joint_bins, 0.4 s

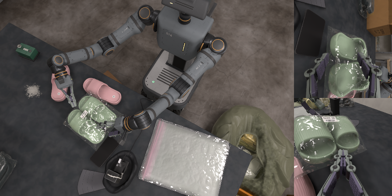R joints 61 28 60 72 -90 127, 711 -283 118, 52 71 -46, 81 -59 0, 0. L joints 75 -13 48 31 -81 34, 746 -57 140, 45 -66 -60, 6 -65 76, 73. Torso joints 375. Camera 869 249 1250, -31 -18 -93, -51 86 0

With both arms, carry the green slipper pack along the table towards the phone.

125 133 114 131 133 113 0 125 122 113 126 146 121 173 128
